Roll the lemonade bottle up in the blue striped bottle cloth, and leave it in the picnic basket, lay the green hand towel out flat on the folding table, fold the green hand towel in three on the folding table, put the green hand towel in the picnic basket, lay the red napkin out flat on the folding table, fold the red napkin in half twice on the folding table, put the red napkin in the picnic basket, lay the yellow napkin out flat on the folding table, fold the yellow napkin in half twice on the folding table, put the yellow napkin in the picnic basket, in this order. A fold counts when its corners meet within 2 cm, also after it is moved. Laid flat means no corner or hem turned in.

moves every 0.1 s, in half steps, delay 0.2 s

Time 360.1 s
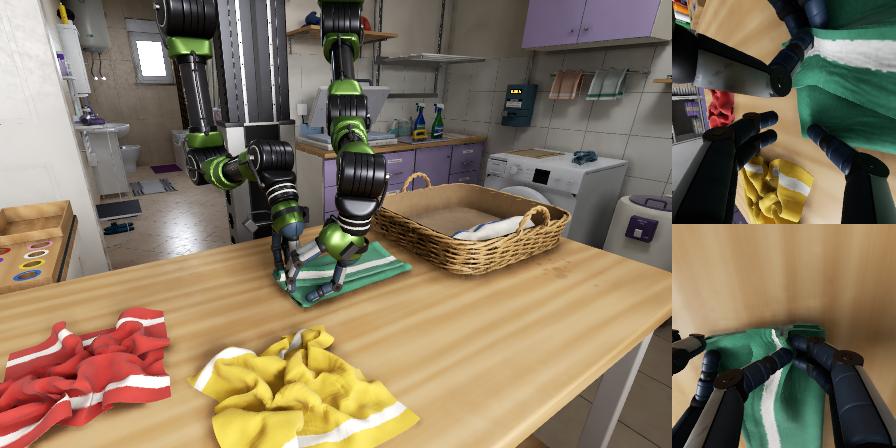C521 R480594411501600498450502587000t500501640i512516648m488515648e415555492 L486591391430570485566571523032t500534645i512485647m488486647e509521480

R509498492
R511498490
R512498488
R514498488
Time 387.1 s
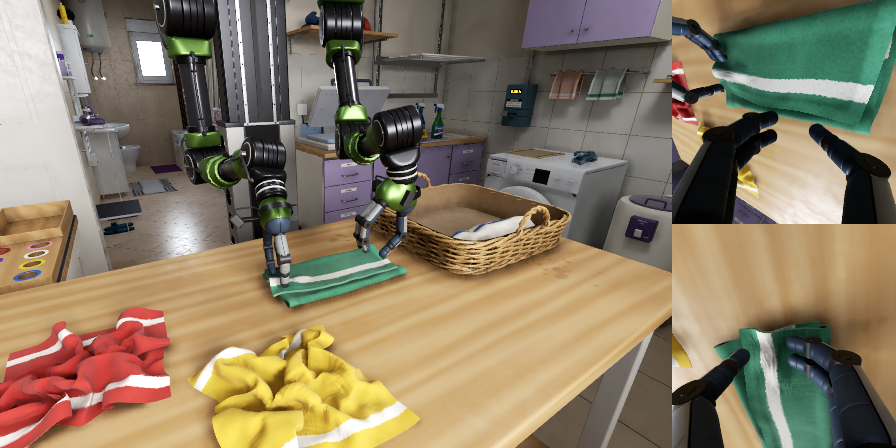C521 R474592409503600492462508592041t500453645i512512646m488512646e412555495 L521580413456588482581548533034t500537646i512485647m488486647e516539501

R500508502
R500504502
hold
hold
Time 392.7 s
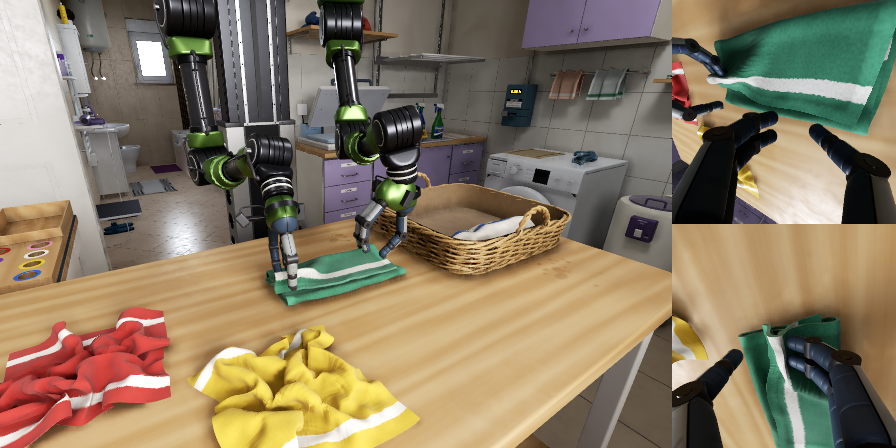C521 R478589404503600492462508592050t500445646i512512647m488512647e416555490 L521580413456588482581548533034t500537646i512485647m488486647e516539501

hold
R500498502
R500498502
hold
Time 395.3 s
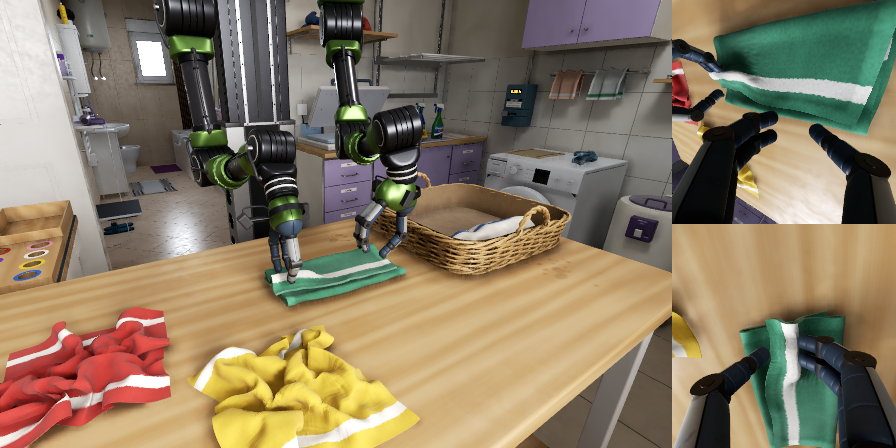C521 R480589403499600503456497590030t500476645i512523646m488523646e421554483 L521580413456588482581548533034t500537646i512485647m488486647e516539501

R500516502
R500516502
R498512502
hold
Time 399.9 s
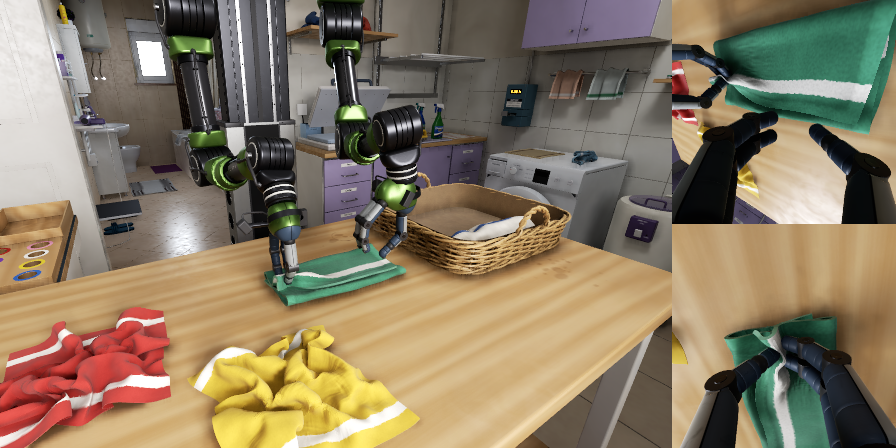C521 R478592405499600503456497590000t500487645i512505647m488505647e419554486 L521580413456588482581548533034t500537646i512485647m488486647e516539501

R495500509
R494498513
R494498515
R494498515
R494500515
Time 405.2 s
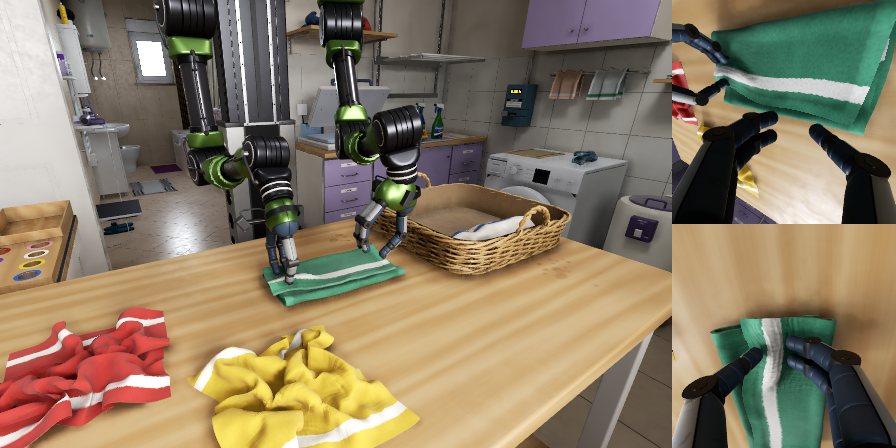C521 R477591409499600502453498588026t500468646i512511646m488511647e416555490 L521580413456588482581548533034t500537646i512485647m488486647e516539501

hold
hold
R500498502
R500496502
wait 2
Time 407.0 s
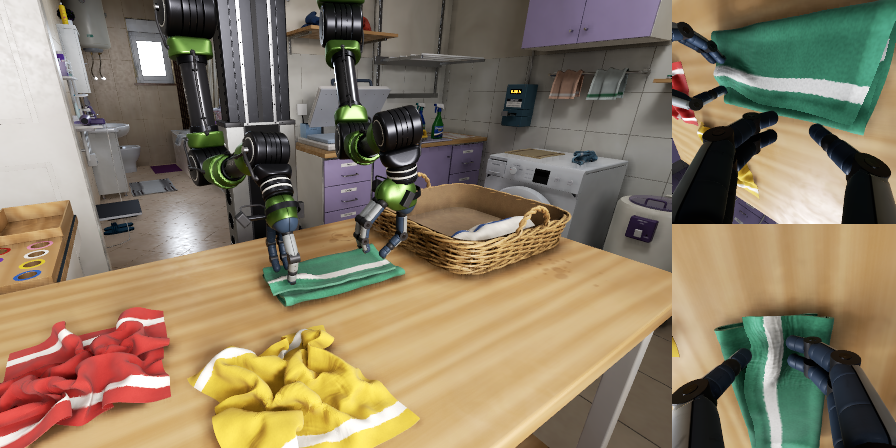C521 R477590409499600502453498588038t500455646i512511646m488511647e417555489 L521580413456588482581548533034t500537646i512485647m488486647e516539501

R483506529
R486506523496500499500
R492508513
R497508507
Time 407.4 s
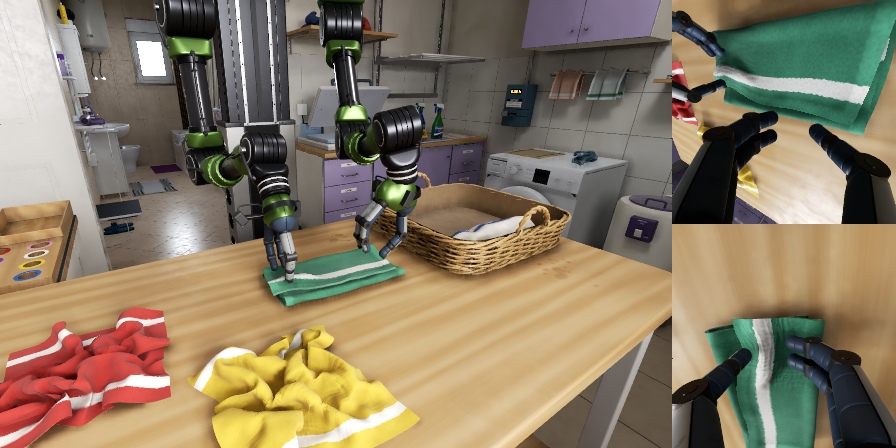C521 R475591412500600501453499588038t500455646i512511646m488511647e414555492 L521580413456588482581548533034t500537646i512485647m488486647e516539501

R501510504
R500512502
R498512502
R498512502
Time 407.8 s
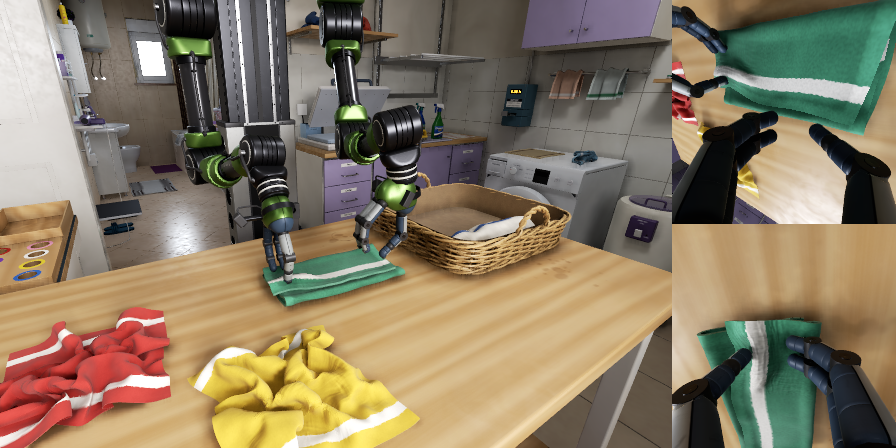C521 R474592413500600500453500588038t500455646i512511646m488511647e413555494 L521580413456588482581548533034t500537646i512485647m488486647e516539501

R498512502
R500512502
hold
hold
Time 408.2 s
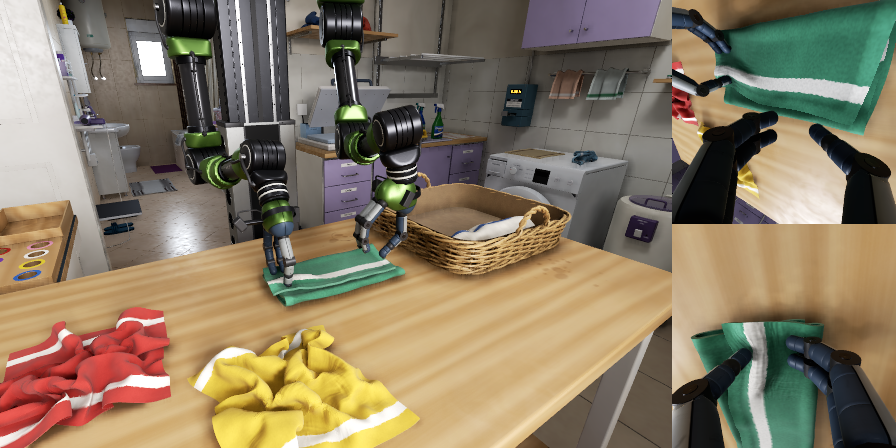C521 R474594413500600500453500588038t500455646i512511646m488511647e413555495 L521580413456588482581548533034t500537646i512485647m488486647e516539501

hold
Rt500488500
Rt500483500
Rt500483500
Rt500486500
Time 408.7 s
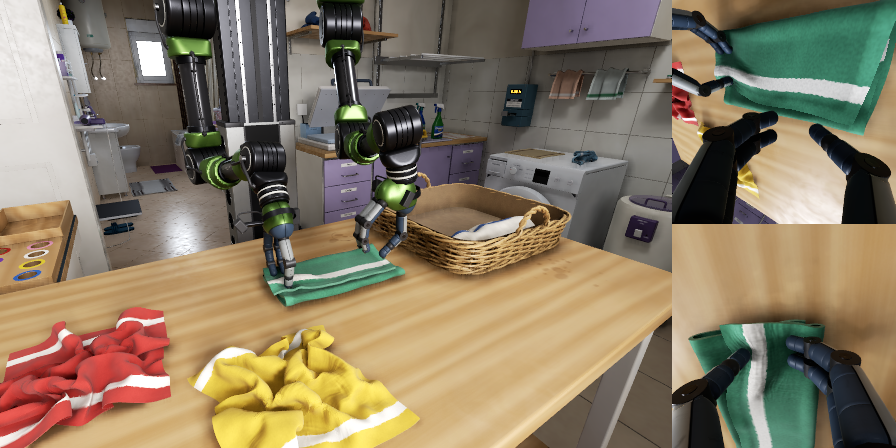C521 R474595413500600500453500588043t500450646i512511646m488511647e412555495 L521580413456588482581548533034t500537646i512485647m488486647e516539501

hold
hold
hold
hold
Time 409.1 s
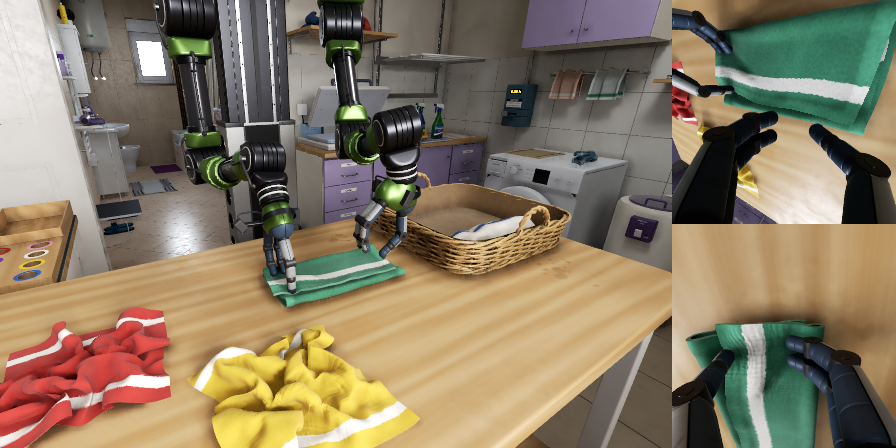C521 R474595413500600500453500588059t500434646i512511646m488511647e412555495 L521580413456588482581548533034t500537646i512485647m488486647e516539501

hold
L473498484499502508500
L448498466499506518500
L427498451496508525500
L422500448497510529500
L423500450497510529500
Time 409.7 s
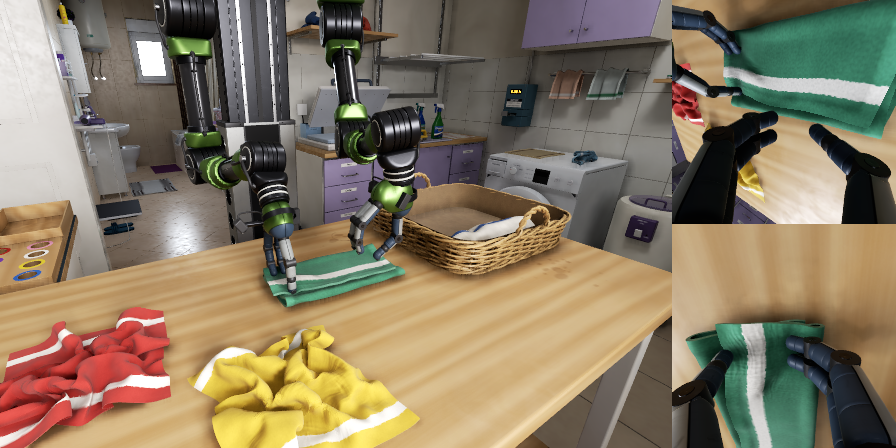C521 R474595413500600500453500588060t500434646i512511646m488510647e412555495 L517580410451585482579552532034t500537646i512485647m488486647e515538499

L425500454497510529500
L428500457496508527500
L430500459496508525500
L431502461
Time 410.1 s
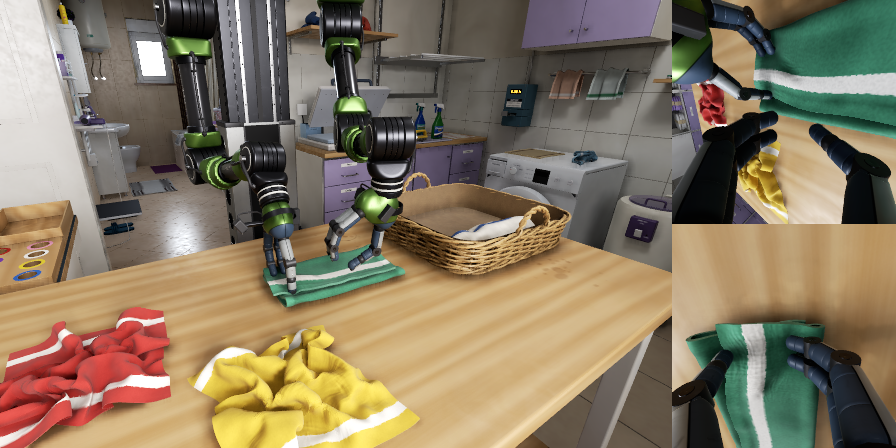C521 R474595413500600500453500588060t500434646i512511646m488511647e412555495 L504580402438576484572564527034t500537646i512485647m488486647e515533492

L429506465
L432512469
L437516472
L448518478
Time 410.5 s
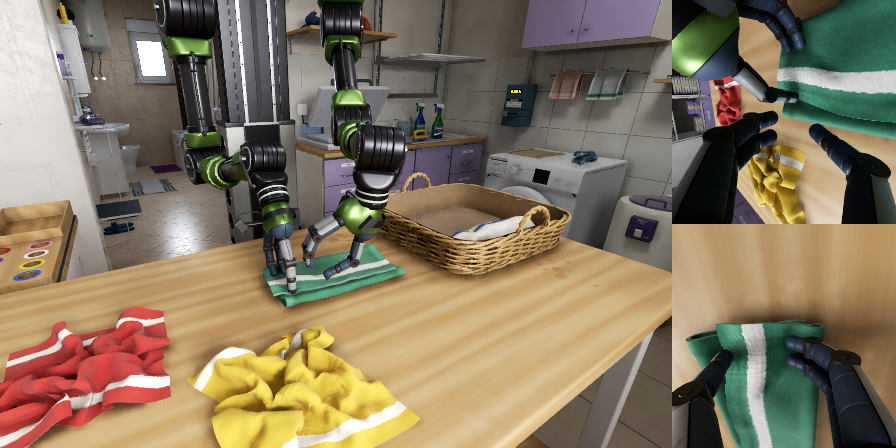C521 R474595413500600500453500588060t500434646i512511646m488511647e412555495 L493581395431570485567571524034t500537646i512485647m488486647e513528486

L457516483
L467516487
L474514490
L479514495
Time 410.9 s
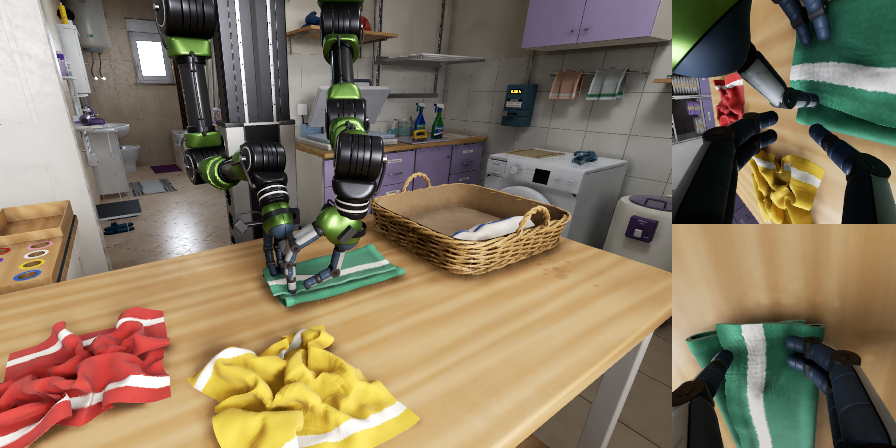C521 R474595413500600500453500588060t500433646i512511646m488511647e412555495 L485584392430570485566571524034t500537646i512485647m488486647e509524482

L486514498
hold
L496504501
hold
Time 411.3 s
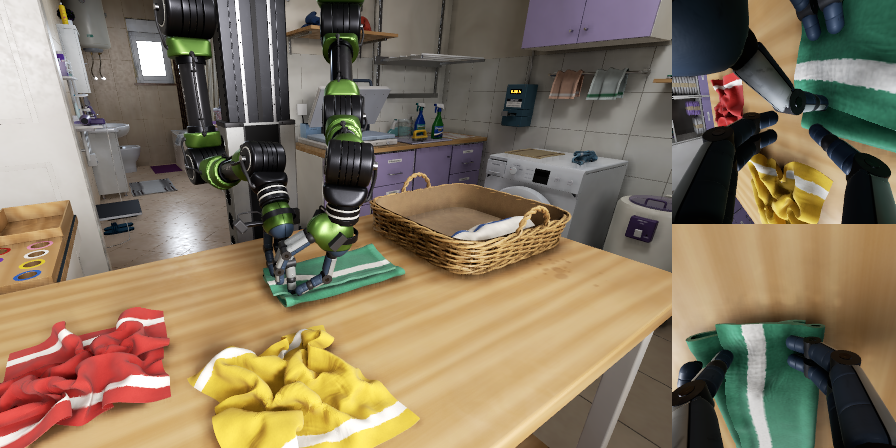C521 R474595413500600500453500588060t500433646i512511646m488511647e412555495 L481586390430570485566571524034t500537646i512485647m488486647e507521480

hold
hold
L500502502
L500504502
L501508504
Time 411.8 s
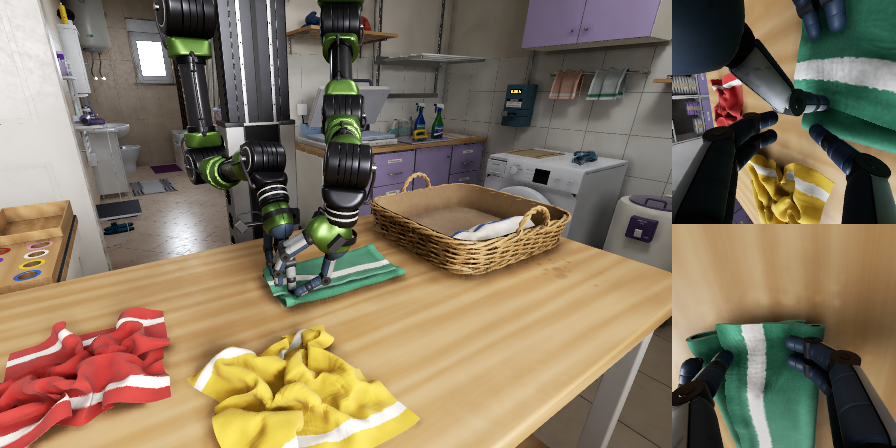C521 R474595413500600500453500588060t500433646i512511646m488511647e412555495 L481587390431570485566571524034t500537646i512485647m488486647e507521480

L501508504
L501508504
L500508502
L500508502
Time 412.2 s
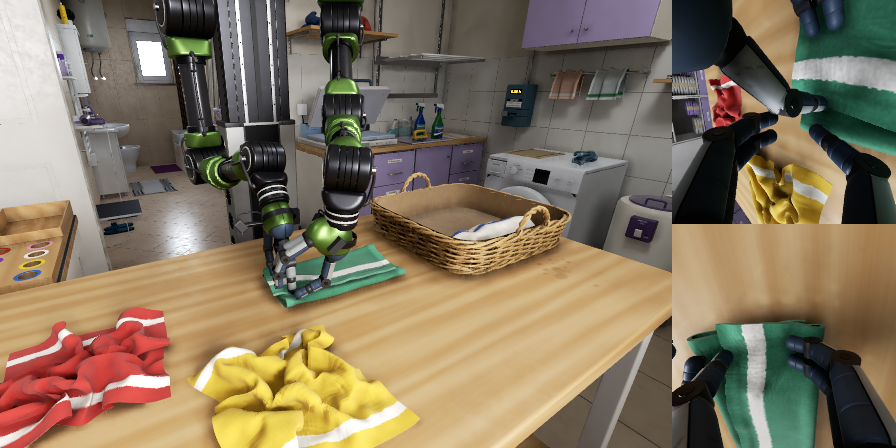C521 R474595413500600500453500588060t500433646i512511646m488511647e412555495 L481588390430570485566571524034t500537646i512485647m488486647e507521480

L500510502
L500510502
L501508504
hold
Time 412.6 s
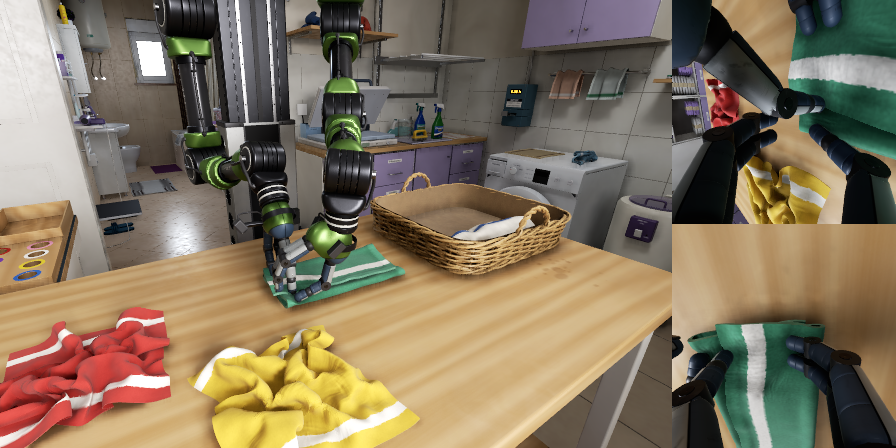C521 R474595413500600500453500588060t500433646i512511646m488511647e412555495 L481590390430570485566571524034t500537646i512485647m488486647e507520479

L501502504
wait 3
Rt500513500
Rt500527503
Rt500527502
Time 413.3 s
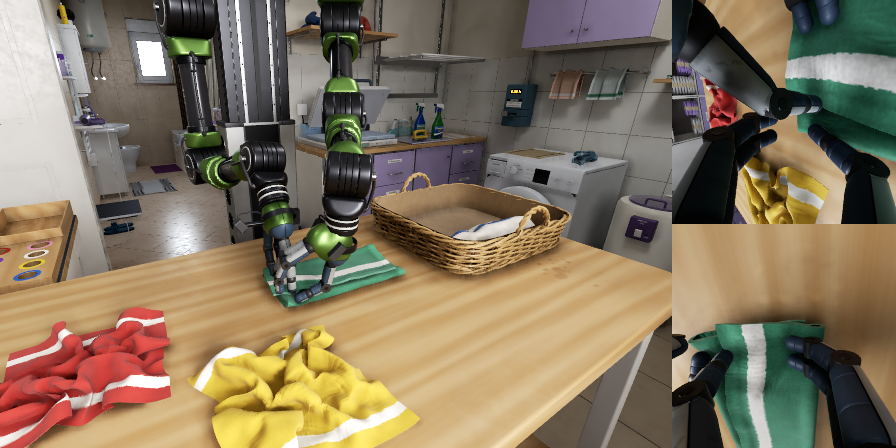C521 R474595413500600500453500588060t500433646i512511646m488511647e412555495 L481591390431570485567571524033t500535645i512485647m488486647e507520479

Rt500525499
Rt500517497
hold
hold
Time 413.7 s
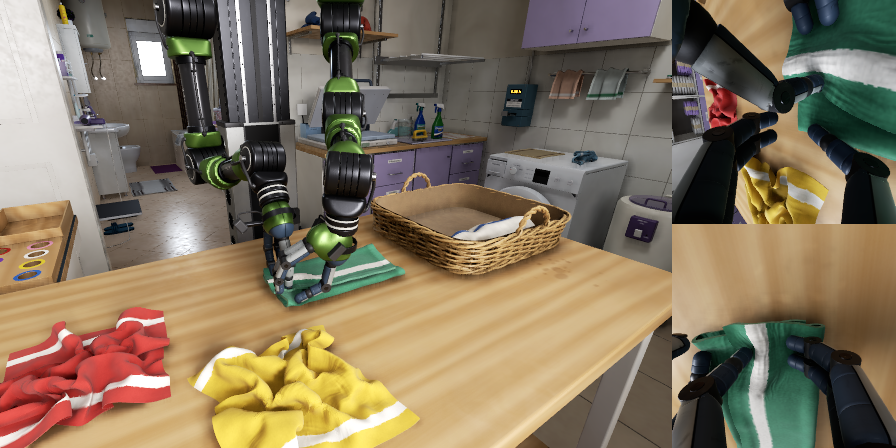C521 R474595413500600500453500588036t500458648i512511646m488511647e412555495 L481591390431570485567571524033t500535645i512485647m488486647e507520479

R499502504
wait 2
Rt500518500
Rt500521498
Rt500522497
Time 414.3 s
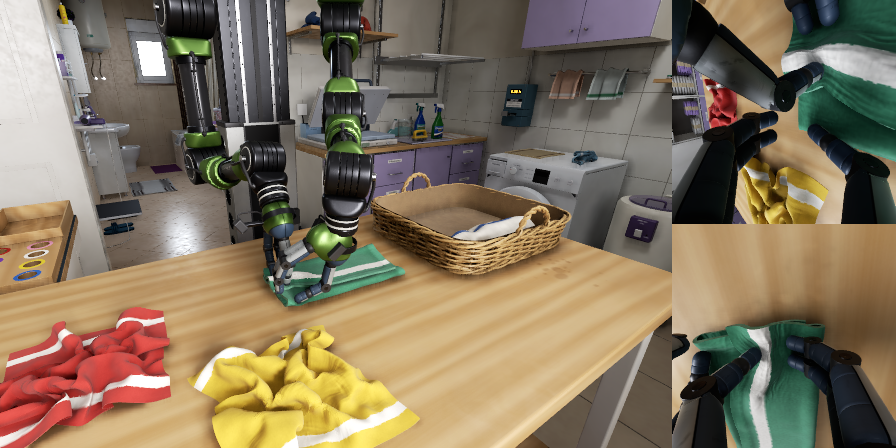C521 R474595413500600500453500588027t500466646i512511646m488511647e412555495 L481591390431570485567571524033t500535645i512485647m488486647e507520479

Rt500523494
Rt500522494
Rt500519494
hold
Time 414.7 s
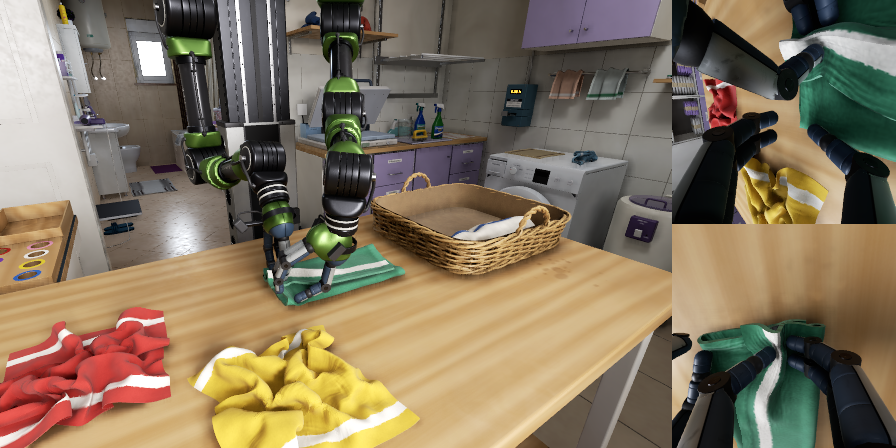C521 R474595413500600499453501588008t500486644i512511646m488511647e412555495 L481591390431570485567571524032t500535645i512485647m488486647e507520479

Rt500510495
hold
hold
hold
Rt500514492i500487495m500487494
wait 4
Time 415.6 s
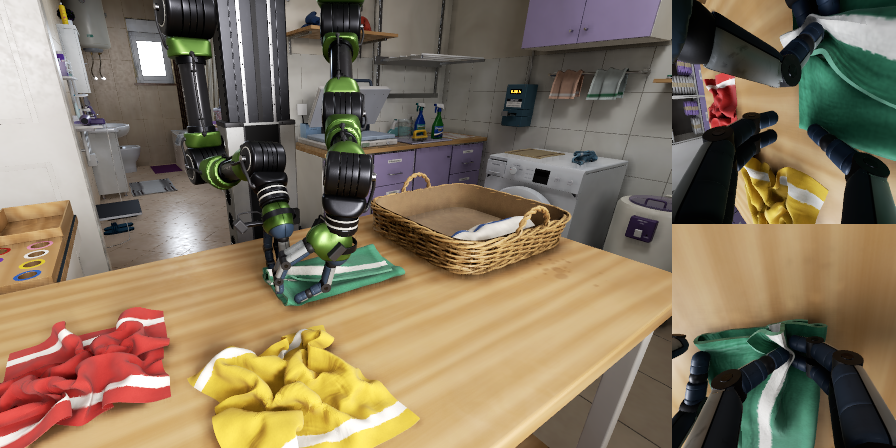C521 R474595413500600500453500588000t500497642i512513646m488513647e412555495 L481591390431570485567571524032t500535645i512485647m488486647e507520479

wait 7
R500498502
R500494502
R500490502
R500488502
R500486502
R502486502
R502486500
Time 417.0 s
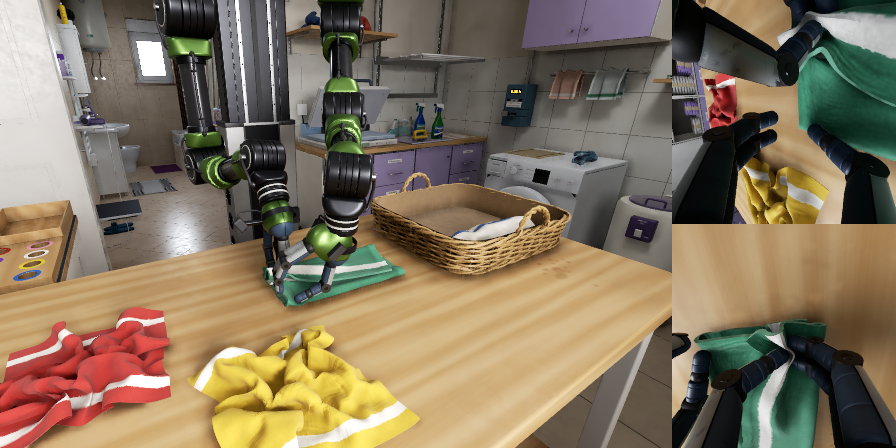C521 R474594413500600500453500588000t500497642i512513646m488513647e413555494 L481591390431570485567571524032t500535645i512485647m488486647e507520479

R502488500
R502492500
hold
hold
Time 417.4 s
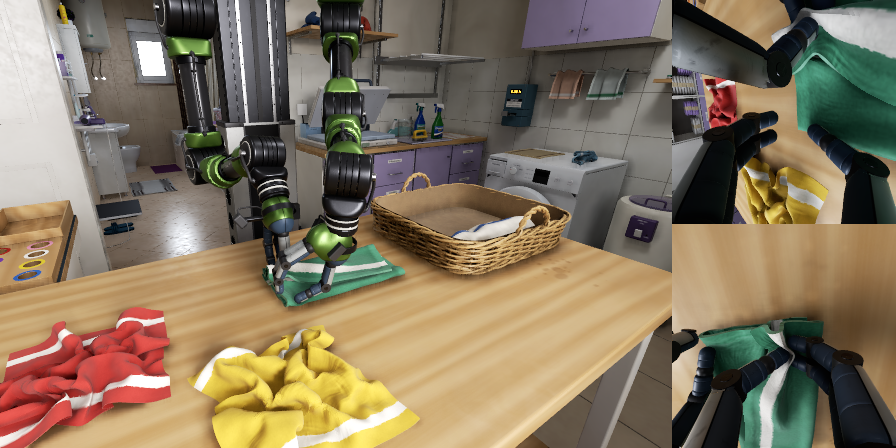C521 R475592413500600500453500588000t500497642i512513646m488513647e413555494 L481591390431570485567571524032t500535645i512485647m488486647e507520479

hold
L502496502
L504492501
L509486503
L511484504
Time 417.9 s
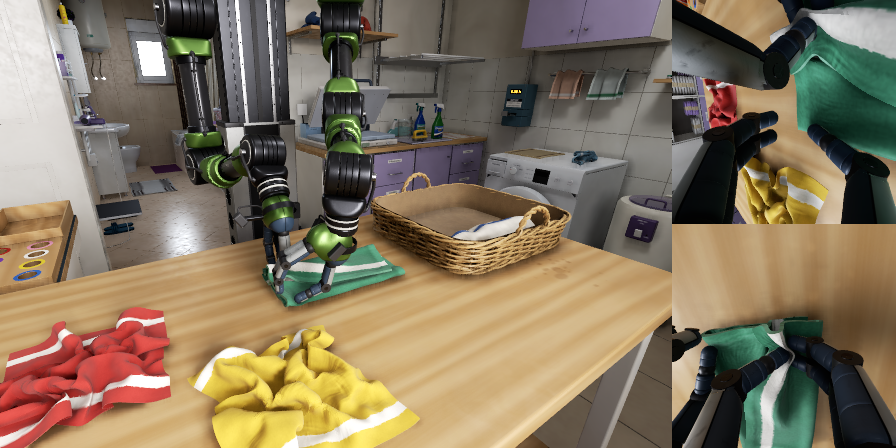C521 R475592413500600500453500588000t500497642i512513646m488513647e413555494 L481591390431570485567571524032t500535645i512485647m488486647e507520479

L518480509
R502498502 L525478514
R504498499 L536476522
R506498497 L547474529
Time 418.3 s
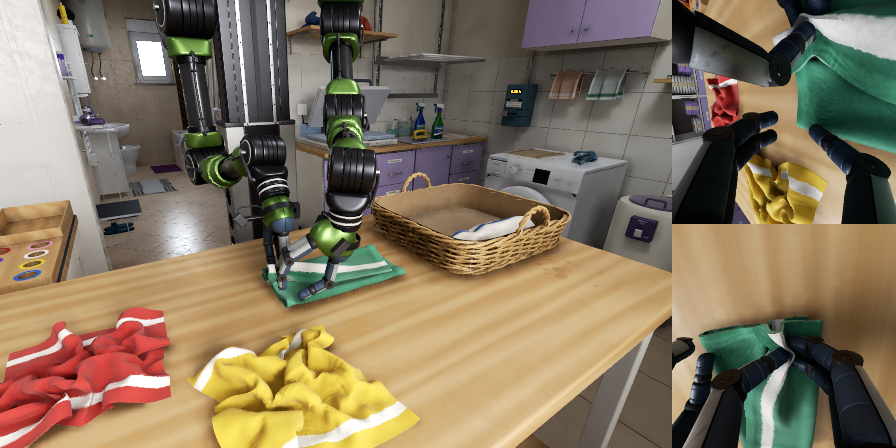C521 R475592413500600500453500588000t500497642i512513646m488513647e413555494 L483588390431570485567571524034t500537646i512485647m488486647e508521480

R505498495 L556476533
R505498495 L563476536
R505498495 L563480538500500498500
R505498495 L561482537501498494500
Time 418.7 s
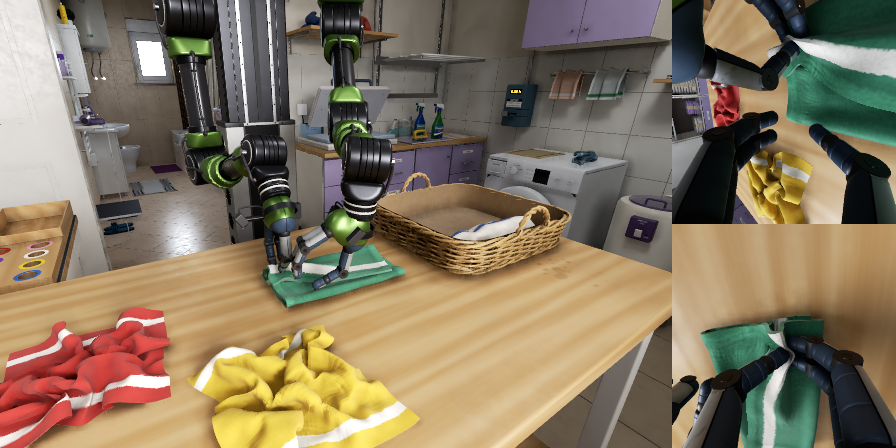C521 R475592412500600500453500588000t500497642i512513646m488513647e414555493 L490585394431570485567571524034t500537646i512485647m488486647e510526484

R505498495 L557486537502496489500
R505498495 L555488536501494484500
R505498495 L553488536501494482500
R505500495 L553490536503494481500
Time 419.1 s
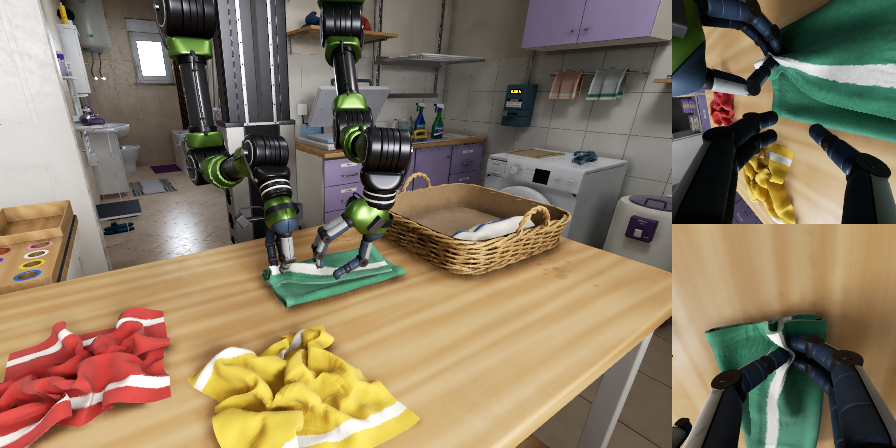C521 R476591411500600500453500588000t500497642i512513646m488513647e415555492 L500582400433573484569568525034t500537646i512485647m488486647e514531489

R507500495 L553490536503494481500
R507500493 L555492536503494481500
R507498493 L555492536503494479500
R507498493 L555494538503494479500
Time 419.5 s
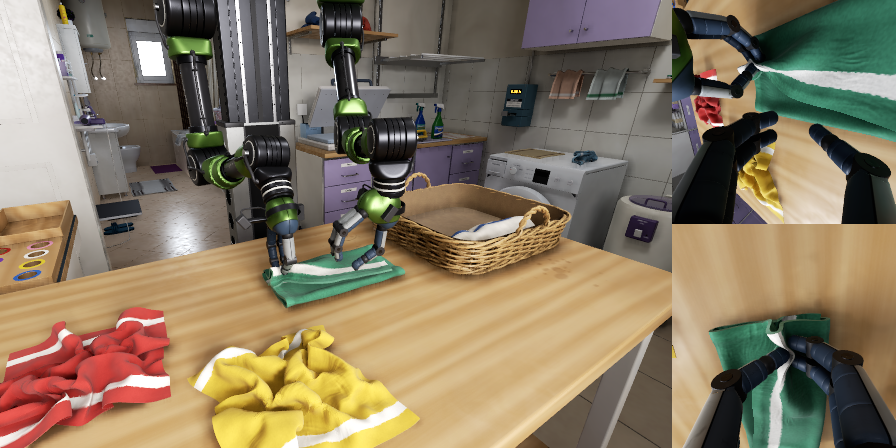C521 R477592410500600500453500588000t500497642i512513646m488513647e416555491 L509581405442580483574561528034t500537646i512485647m488486647e515534494

R507498493 L553494538503494479500
R505498493 L551496536503494481500
L537498528502496486500
hold
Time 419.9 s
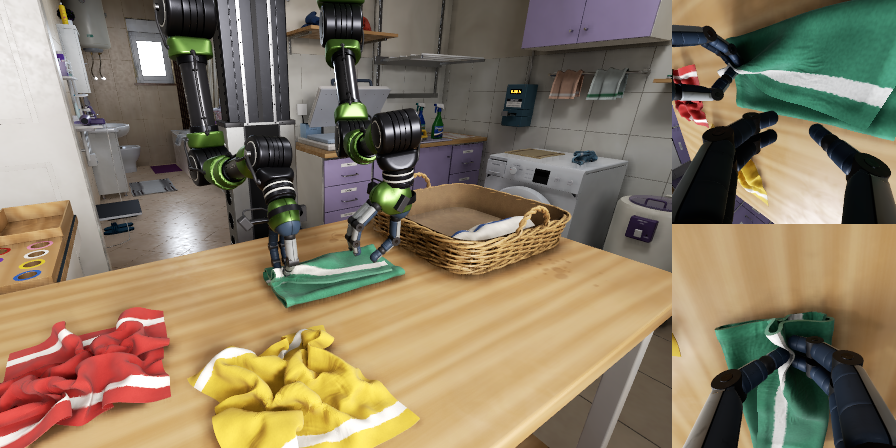C521 R478592408500600500453500588000t500497642i512513646m488513647e417555489 L518580410452586482580552532034t500537646i512485647m488486647e515538498

hold
hold
L500498502
hold
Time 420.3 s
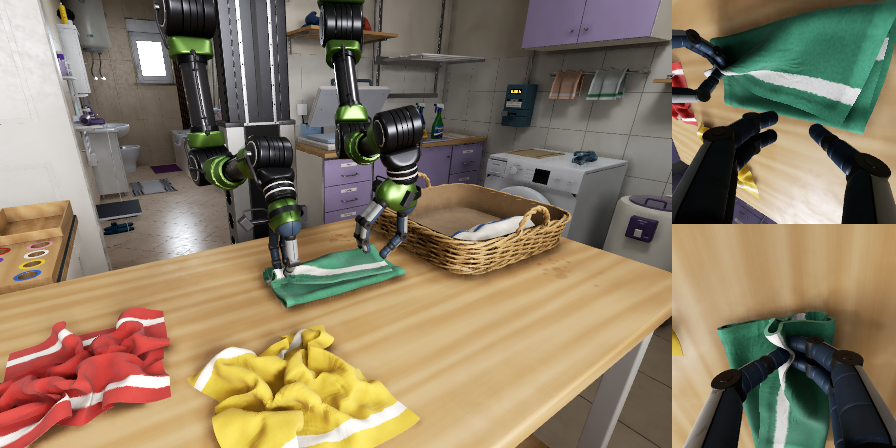C521 R479591407500600500453500588000t500497642i512513646m488513647e417555489 L522580413456588482582547533034t500537646i512485647m488486647e516539501

R500498502
R501494504493500497500
R501490504489500494500
R499488504482500491500
R499486504480500489500
R499486504480500489500
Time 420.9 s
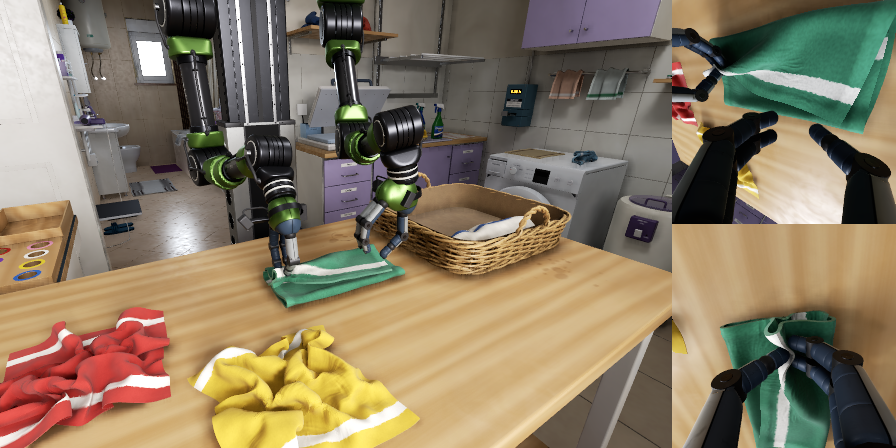C521 R479591408502600497453504588000t500497642i512513646m488513647e416555490 L522580413456588482582547533034t500537646i512485647m488486647e516539501

R499488504480500489500
R498490502480500489500
R500492502480500489500
R500492502480500489500
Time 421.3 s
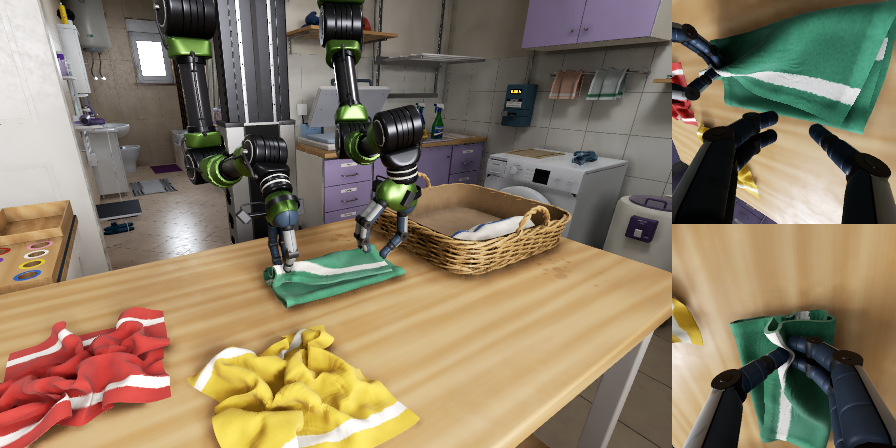C521 R479589408507599486454516587000t500497642i512513646m488513647e412555495 L522580413456588482582547533034t500537646i512485647m488486647e516539501

R501494504480500489500
hold
R500496502491500495500
R500498502
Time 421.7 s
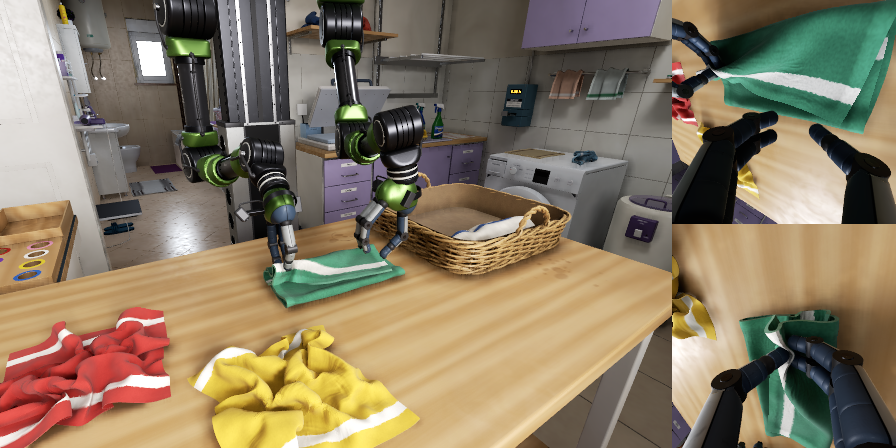C521 R479588407513596476455528585000t500497642i512513646m488513647e408555500 L522580413456588482582547533034t500537646i512485647m488486647e516539501

hold
hold
hold
R499498504491500495500
R499498504484500490500
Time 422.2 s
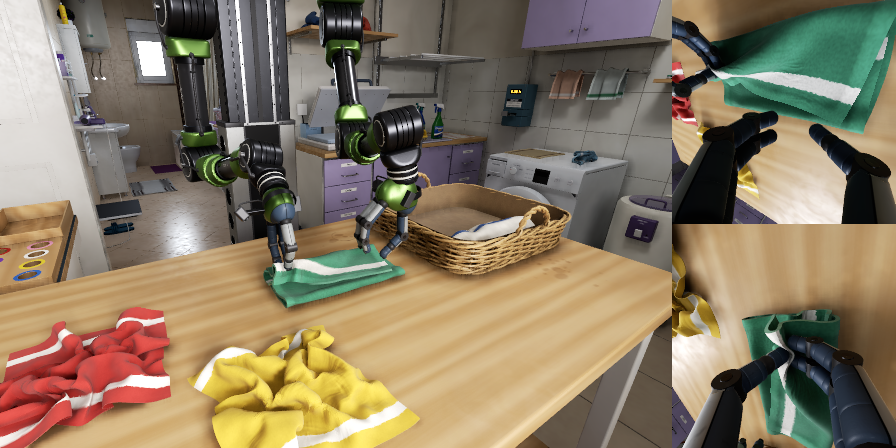C521 R479588407514595473455530584000t500497642i512513646m488513647e407555501 L522580413456588482582547533034t500537646i512485647m488486647e516539501

R499498506478498487500
R499498506473498486500
R497500505473500486500
R497500505473500486500
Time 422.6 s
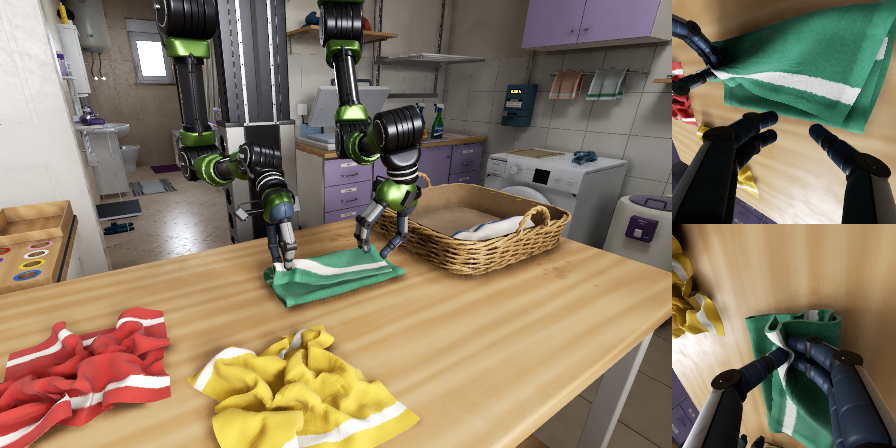C521 R479588407518593467456537582000t500497642i512513646m488513646e404555504 L522580413456588482582547533034t500537646i512485647m488486647e516539501

R499502504478500487500
R499502504482500491500
R501506504
R500508502
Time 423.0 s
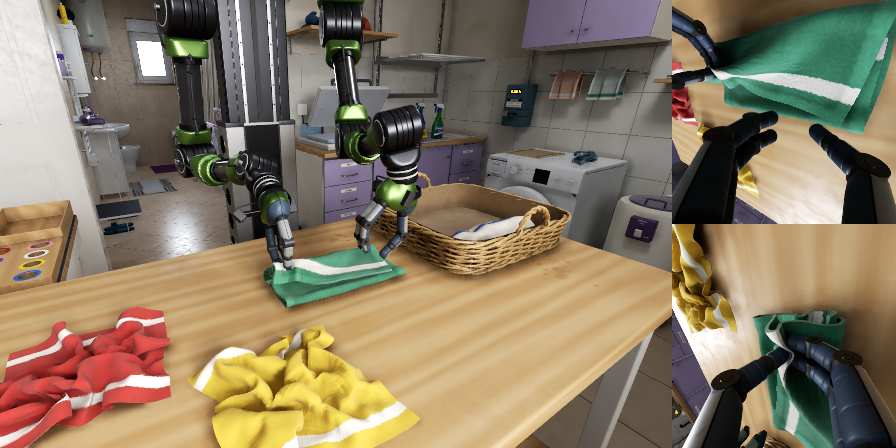C521 R479587407524586455460551576000t500497642i512513646m488513646e399554509 L522580413456588482582547533034t500537646i512485647m488486647e516539501

R500512502
R500514502
R498512502
hold
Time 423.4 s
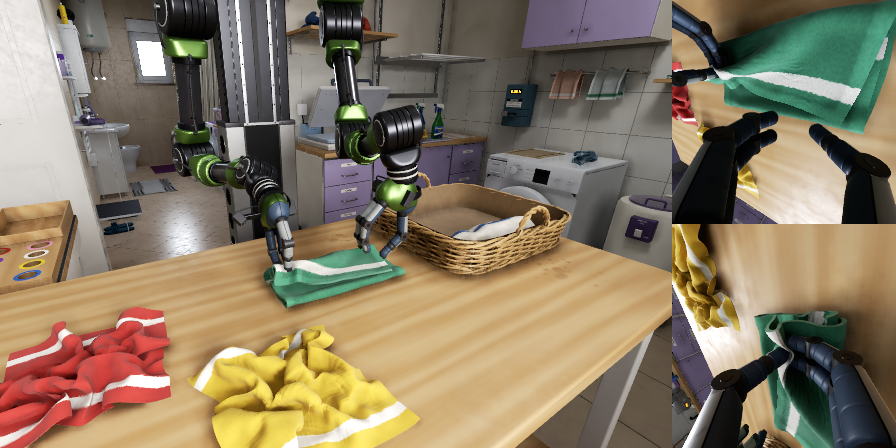C521 R479589408526583451461555573000t500497642i512513646m488513646e398553510 L522580413456588482582547533034t500537646i512485647m488486647e516539500

hold
R500500502
hold
hold
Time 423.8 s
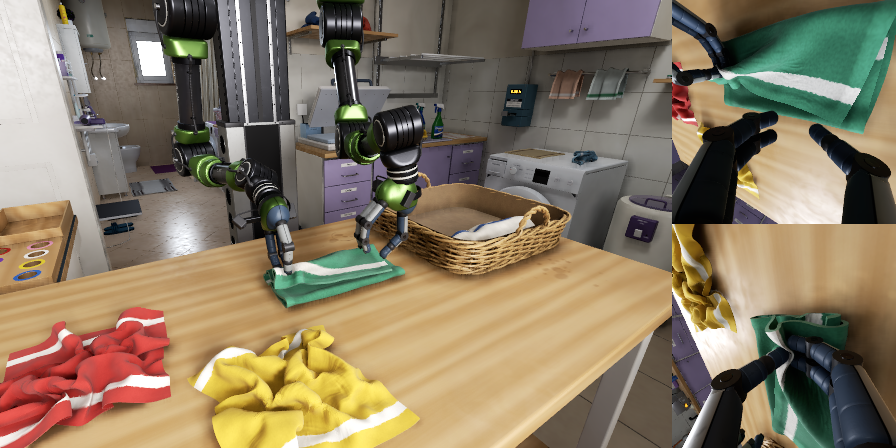C521 R479591408526583451461555574000t500497642i512513646m488513646e397553510 L522580413456588482582547533034t500537646i512485647m488486647e516539500

R499496504
R499492506502500502500
R497490509
R497490509505500503500
R497492509507500503500
R497492509507500503500
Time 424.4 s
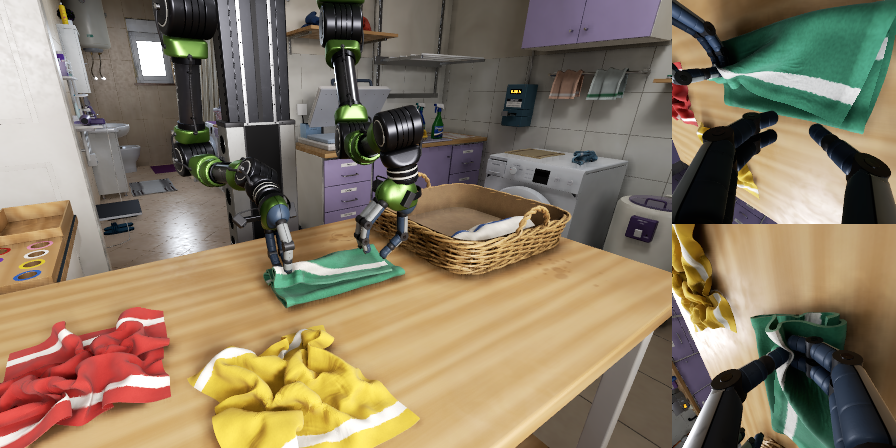C521 R479590408526584452461555574000t500497642i512513646m488513646e397553510 L522580413456588482582547533034t500537646i512485647m488486647e516539500

R498492511507500503500
R498492511507500505500
R498494511509500505500
R498496511509498505500
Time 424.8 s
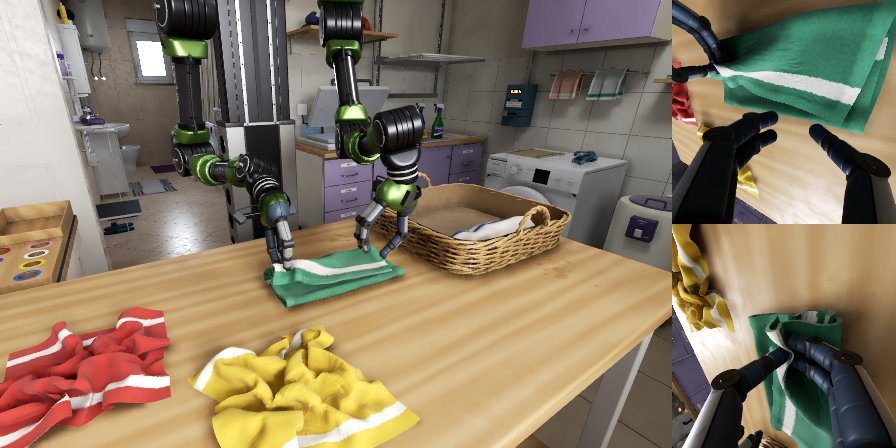C521 R478589409524586455460551576000t500497642i512513646m488513646e398553510 L522580413456588482582547533034t500537646i512485647m488486647e516539500

hold
R499498506
hold
hold
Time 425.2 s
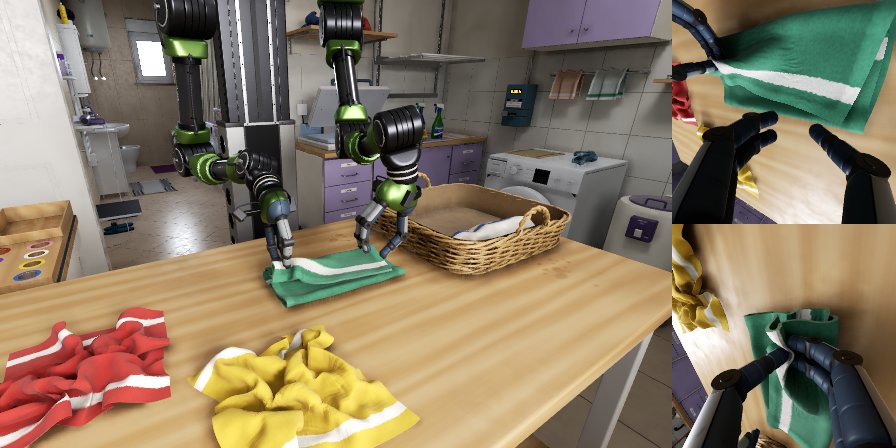C521 R478588411522588459458547578000t500497642i512513646m488513646e398554510 L522580413456588482582547533034t500537646i512485647m488486647e516539500

R499504504
R499508504
R499512504
R499512504
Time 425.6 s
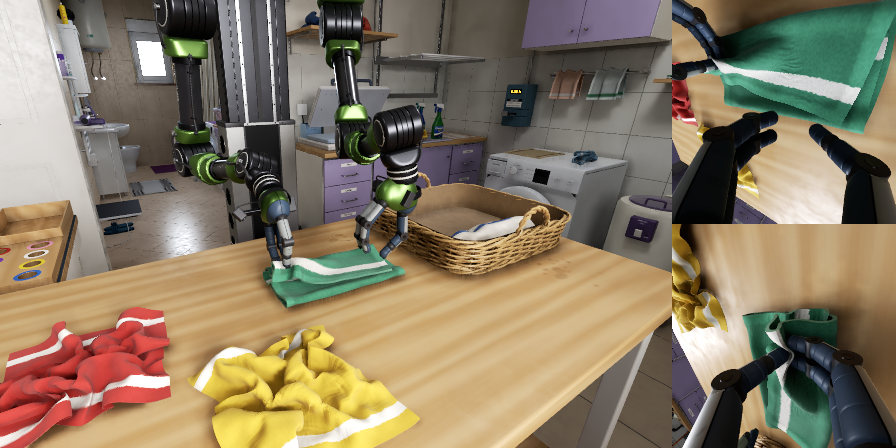C521 R478589411522589459458546578000t500497642i512513646m488513646e398554510 L522580413456588482582547533034t500537646i512485647m488486647e516539500

R499510504
R498508502
R500506500
R502506498
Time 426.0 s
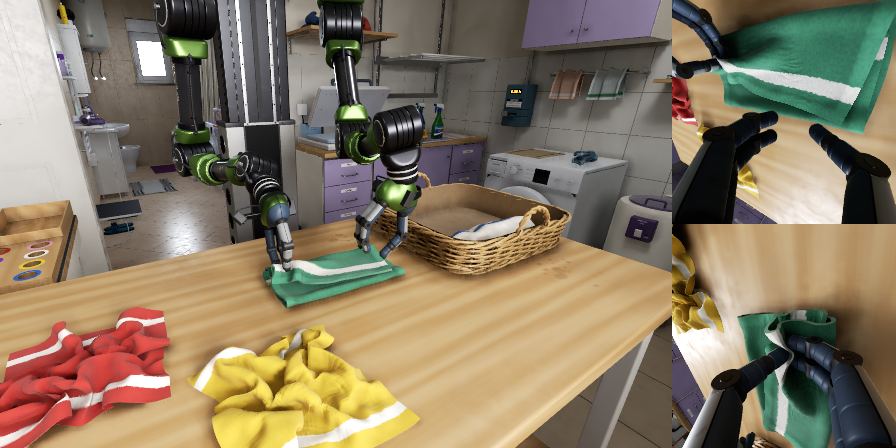C521 R478591411522589459458547578000t500497642i512513646m488513646e398554510 L522580413456588482582547533034t500537646i512485647m488486647e516539500

R505504493
R505502491
R507500491
R505498493
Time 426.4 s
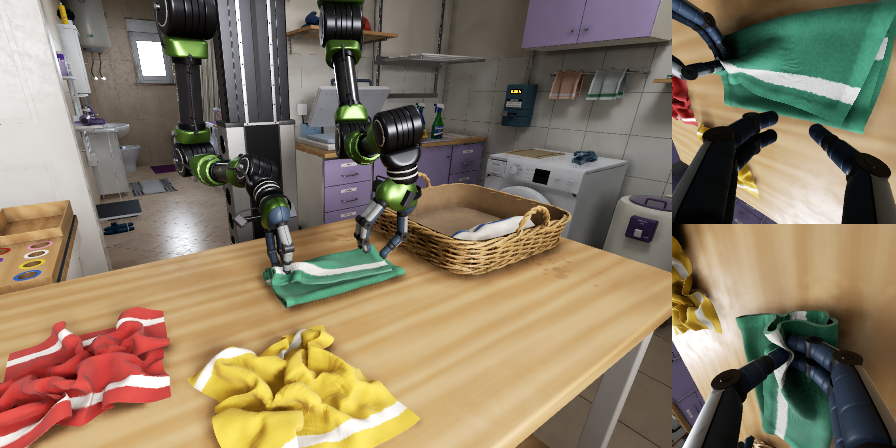C521 R478592411522589459458546578000t500497642i512513646m488513646e398554510 L522580413456588482582547533034t500537646i512485647m488486647e516539500

R503498495
hold
hold
hold
